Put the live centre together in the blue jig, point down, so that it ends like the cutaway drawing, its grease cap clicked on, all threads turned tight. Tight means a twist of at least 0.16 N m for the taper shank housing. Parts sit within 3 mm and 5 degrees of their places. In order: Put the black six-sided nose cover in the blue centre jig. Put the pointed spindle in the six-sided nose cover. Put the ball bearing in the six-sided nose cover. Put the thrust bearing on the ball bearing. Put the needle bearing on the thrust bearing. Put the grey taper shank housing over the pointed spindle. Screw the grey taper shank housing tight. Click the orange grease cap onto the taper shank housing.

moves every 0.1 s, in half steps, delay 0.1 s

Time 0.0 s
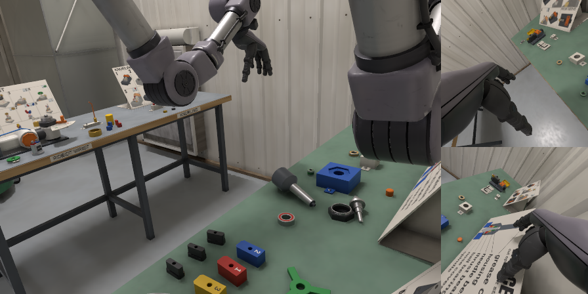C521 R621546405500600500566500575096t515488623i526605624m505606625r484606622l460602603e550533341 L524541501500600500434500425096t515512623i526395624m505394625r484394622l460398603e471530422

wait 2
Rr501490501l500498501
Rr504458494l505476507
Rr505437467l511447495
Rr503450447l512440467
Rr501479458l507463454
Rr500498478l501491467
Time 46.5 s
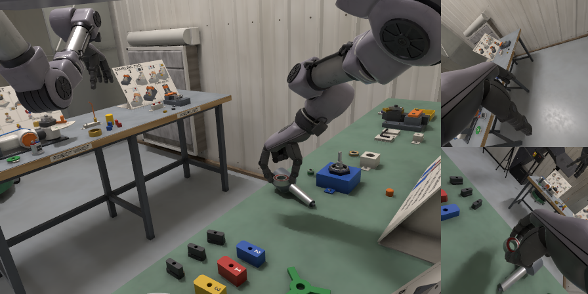C521 R531586427500600500408500539031t515523624i522569625m505569625r488542556l472539552e561500349 L395541528500600500490500401096t515512623i526395624m505394625r484394622l460398603e398530434

R556432566500494500500l500501499
R553436563500494500500
R546444558500494500500
R537454548
R530462536500496500500
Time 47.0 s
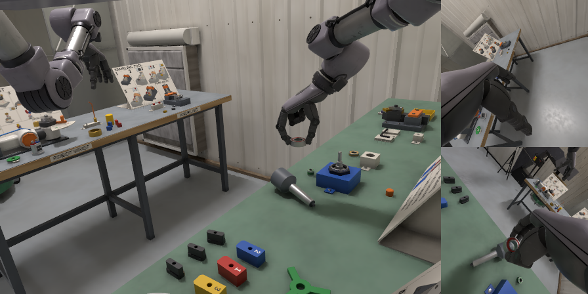C521 R543572441500600499406500534031t514523624i522569625m505569625r488542556l472540551e574488363 L395541528500600500490500401096t515512623i526395624m505394625r484394622l460398603e398530434

R520476524
R509490512
hold
hold
hold
R500502500 L500504500
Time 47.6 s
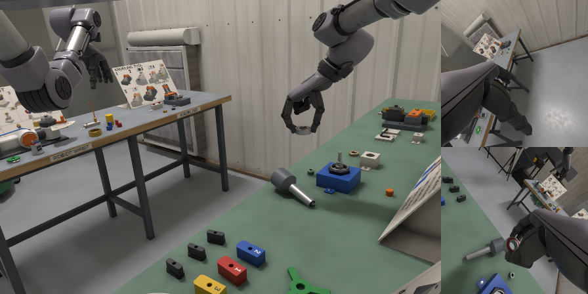C521 R547568446500600499406500533031t514523624i522569625m505569625r488542556l472540551e576485368 L395541528500600500490500401096t515512623i526395624m505394625r484394622l460398603e398530434

R500514500e502512501 L500514500e500514500
R500530500e502526501 L500530500e500532500
R500546500e500546500 L500546500e500544500
R500554500e491562496 L500554500e499546496
R500554500e491562496 L500554500e499546496
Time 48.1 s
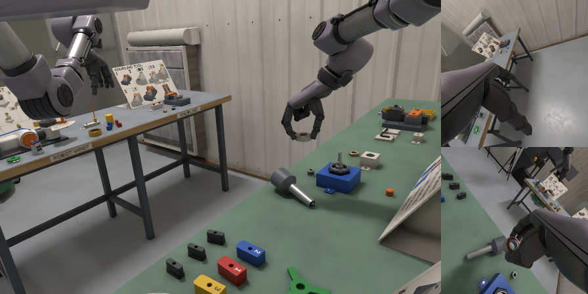C521 R547573446500600500406500533031t514523624i522569625m505569625r488542556l472540551e576491368 L395547528500600500490500401096t515512623i526395624m505394625r484394622l460398603e398535433

R500546500e496550499 L500546500e500544498
R500544500e500544500 L500544500e500544500
R500542500e502540501 L500542500e500544500
R500542500e502542501 L500542500e500544500
R500540500e502538501 L500540500e500542502
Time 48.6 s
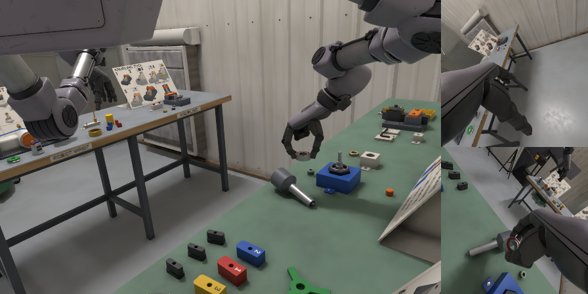C521 R547588445500600499406500533031t514523624i522569625m505569625r488542556l472540551e575507367 L395561528500600500490500401096t515512623i526395624m505394625r484394622l460398603e398549433

R500532500e510522506 L500532500e501540504
R500516500e512504507 L500518500e501528506
hold
hold
hold
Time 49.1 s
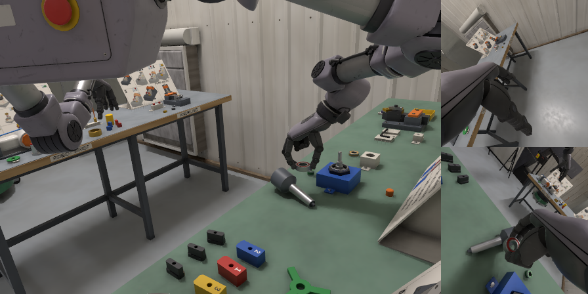C521 R547593446500600499406501533031t514523624i522569625m505569625r488542556l472540551e576510368 L395567529500600500490500401096t515512623i526395624m505394625r484394622l460398603e398555434

hold
R516484506500496502500
R536468513500494502500 L500500500
R561456522500492500500
R577458526500488500500
